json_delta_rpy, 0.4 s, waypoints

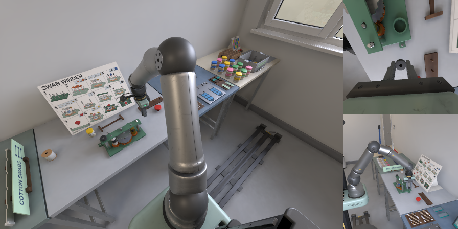R 533 -130 85, 1 0 -100, 99 -15 1, 28. Base. Camera -6 99 675, 53 -43 -73, -64 -77 0

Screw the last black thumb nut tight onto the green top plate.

{"arm": {"position": {"x": -29.9, "y": 47.0, "z": 49.2}, "rotation": {"roll": 0.1, "pitch": 0.1, "yaw": 23.6}, "grip": 0.18}}
